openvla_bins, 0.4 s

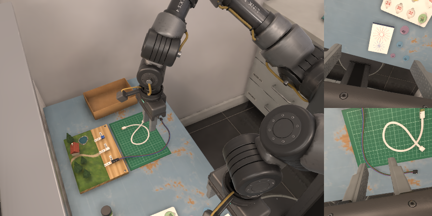R -40 47 886, -6 70 71, -47 -65 60, 33. L 140 227 582, 1 67 74, -50 -64 59, 110. Camera 807, -1 -67 -74

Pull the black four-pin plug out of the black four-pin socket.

79 178 133 121 121 140 63 128 128 128 128 128 128 255
